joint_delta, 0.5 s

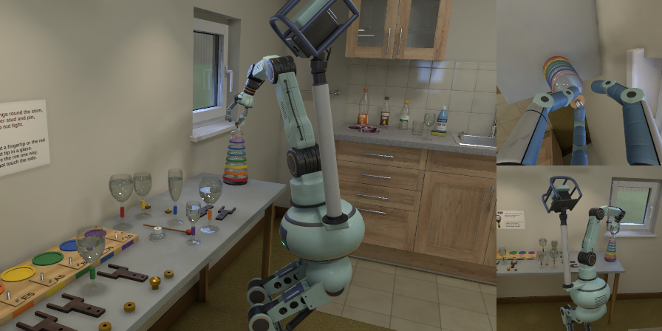R joints 76 15 83 32 73 -19, 236 -476 314, 36 -3 -93, 41 -89 19, 28, tips 0 -9 148, 25 14 147, -24 15 147. Torso joints 154. Base. Camera 244 1582 611, -4 -97 -24, -100 3 4

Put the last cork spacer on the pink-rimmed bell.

R498501515502485493486t500504498i500500500m506495498 B500500500
